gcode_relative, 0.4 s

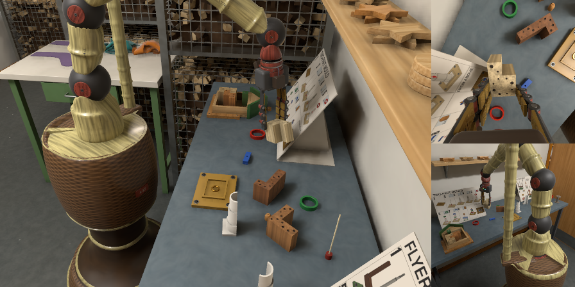R 549 286 154, 10 3 -99, -48 -87 -8, 50. Base. Camera 947 -588 701, -48 68 -56, 82 58 -1

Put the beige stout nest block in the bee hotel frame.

G91 G1 X-36.9 Y21.6 Z1.6 A-3.2 B-0.3 C15.9 S41.1
